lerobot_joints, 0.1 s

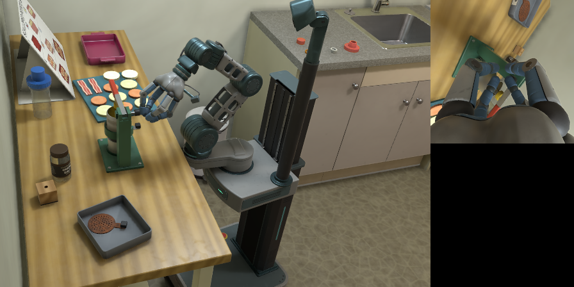R joints 12 -13 -50 112 -19 73 37, 457 18 1270, 70 10 -71, 70 -32 64, 23, tips 0 -22 157, 21 0 157, 0 20 157, -21 0 158. Torso joints 582. Base. Camera 1007 1230 2173, -45 -66 -60, -86 49 11
{"j1.pos": 11.9, "j2.pos": -12.7, "j3.pos": -50.2, "j4.pos": 111.9, "j5.pos": -18.6, "j6.pos": 72.8, "j7.pos": 37.1, "grip.pos": 14, "thumb_x.pos": 0.0, "thumb_y.pos": -21.5, "thumb_z.pos": 157.5, "index_x.pos": 21.2, "index_y.pos": 0.0, "index_z.pos": 157.2, "middle_x.pos": 0.0, "middle_y.pos": 20.3, "middle_z.pos": 156.7, "ring_x.pos": -21.0, "ring_y.pos": 0.0, "ring_z.pos": 157.5, "t1.pos": 582.2, "forward.pos": 0.0, "left.pos": 0.0, "turn_left.pos": 0.0}

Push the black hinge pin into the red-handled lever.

{"j1.pos": 12.1, "j2.pos": -12.6, "j3.pos": -49.0, "j4.pos": 111.6, "j5.pos": -18.5, "j6.pos": 71.8, "j7.pos": 36.7, "grip.pos": 18, "thumb_x.pos": 0.0, "thumb_y.pos": -21.2, "thumb_z.pos": 157.3, "index_x.pos": 21.5, "index_y.pos": 0.0, "index_z.pos": 157.3, "middle_x.pos": 0.0, "middle_y.pos": 25.7, "middle_z.pos": 158.6, "ring_x.pos": -21.4, "ring_y.pos": 0.0, "ring_z.pos": 157.7, "t1.pos": 582.2, "forward.pos": 0.0, "left.pos": 0.0, "turn_left.pos": 0.0}
